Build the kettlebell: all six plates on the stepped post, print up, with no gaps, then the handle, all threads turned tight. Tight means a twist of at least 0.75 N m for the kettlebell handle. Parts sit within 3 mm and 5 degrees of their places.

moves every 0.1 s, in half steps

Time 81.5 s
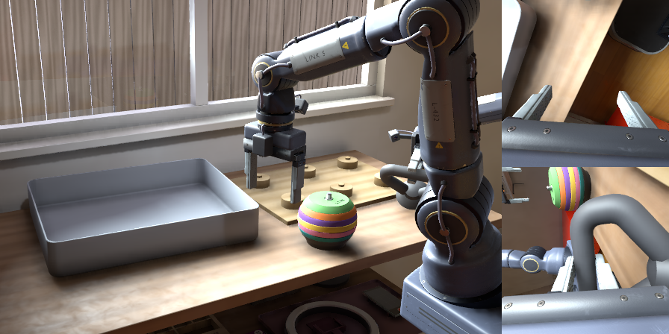C520 R600633603457535417514593533028e691583620 L512613521500600500576500435095e567524473

R508494505493502500500
R510496511
R514496519
R518498527
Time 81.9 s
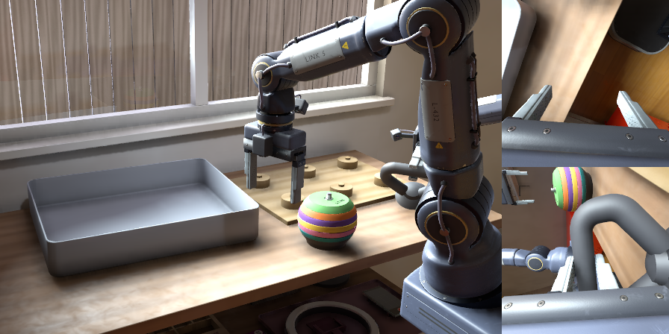C520 R601632606457534416514594531029e691585620 L512613521500600500576500435095e567524473

R522502529
R522506531
R522512531
R518516527
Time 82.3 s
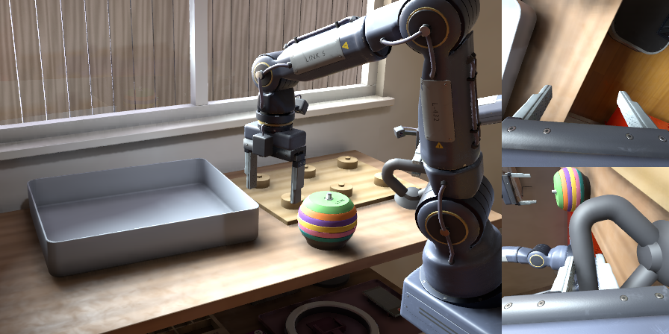C520 R605632613456532416513595530030e692587620 L512613521500600500576500435095e567524473

R517520521502498494522
R512518508505498492500
R507516497509498489500
R505520496520500484500
